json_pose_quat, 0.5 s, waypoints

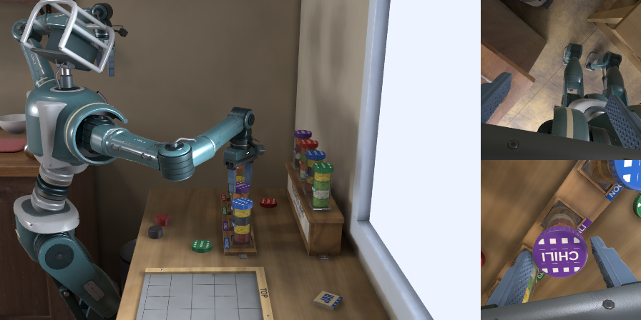R 424 -397 150, 1 1 -100, -93 -37 -1, 68. L 240 258 414, 0 0 -100, 0 -100 0, 110. Base. Camera -446 -1796 761, 50 81 -31, 85 -52 2
{"right": {"position": [0.424, -0.397, 0.150], "rotation": [0.007, -0.829, 0.559, -0.002], "gripper": 0.068}, "left": {"position": [0.240, 0.258, 0.414], "rotation": [0.000, 1.000, 0.000, 0.000], "gripper": 0.110}, "base": [0.000, 0.000, 0.000]}

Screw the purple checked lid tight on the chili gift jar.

{"right": {"position": [0.424, -0.396, 0.150], "gripper": 0.028}, "base": [0.000, 0.000, 0.001]}
